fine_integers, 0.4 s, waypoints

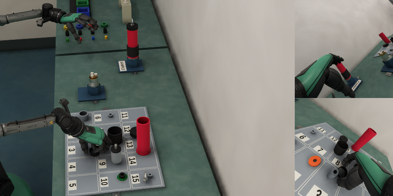R 381 -410 19, 3 13 -99, 96 -27 -1, 46, tips 15 16 124, 23 77 126, 7 78 125, -10 40 66, -21 39 60. L 620 165 154, 39 -60 -70, -39 59 -71, 96, tips 15 12 123, 21 -106 124, 4 -106 125, -12 -107 122, -28 -104 102. Base. Camera -124 -1665 1184, 41 71 -58, 86 -50 0
38114,-40990,1913,-24273,-18405,-1545,4633,1492,1627,12437,2324,7733,12557,663,7787,12546,-994,4048,6599,-2120,3868,5962,62009,16547,15422,-7783,25994,-10876,9600,1513,1202,12308,2107,-10569,12422,402,-10624,12529,-1249,-10689,12154,-2810,-10440,10220,0,0,0

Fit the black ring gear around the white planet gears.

38168,-40960,1882,-24285,-18408,-1570,3552,1492,2227,12437,2324,7233,12557,663,7287,12546,-1004,4057,6566,-2093,3871,5965,61999,16552,15448,-7820,26019,-10830,9600,1513,1202,12308,2107,-10569,12422,402,-10623,12529,-1249,-10689,12155,-2810,-10440,10220,-1,-72,-7
